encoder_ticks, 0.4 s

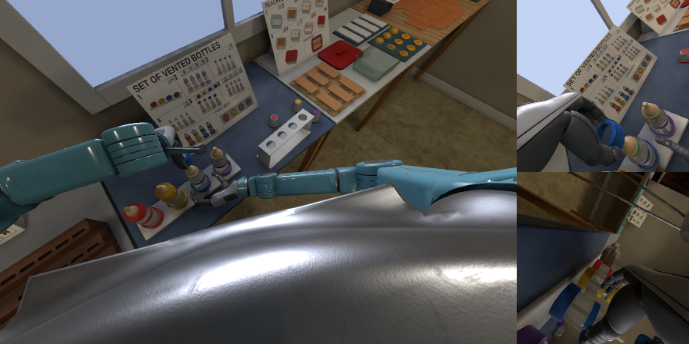R joints 31 23 -84 90 -1 5 -48, 345 107 86, 76 59 -27, -62 79 0, 78, tips 15 0 125, 21 93 125, 4 92 125. L joints 61 38 -79 134 28 -104 93, 385 132 221, 0 0 -100, -98 -17 0, 46, tips 16 -15 124, 21 -76 125, 4 -76 125. Torso joints 412. Base. Camera 95 -16 646, 41 -10 -91, -25 -97 0
2402,2311,1093,3078,2034,2104,1498,78,15,0,125,21,93,125,4,92,125,2743,2484,1147,3569,2362,859,3102,46,16,-15,124,21,-76,125,4,-76,125,412,0,0,2048

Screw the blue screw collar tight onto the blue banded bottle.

2471,2179,1069,2856,2051,2187,1535,66,15,4,125,21,85,125,4,85,125,2671,2486,1072,3492,2244,961,3121,31,18,-42,118,20,-58,121,5,-65,123,413,0,0,2048
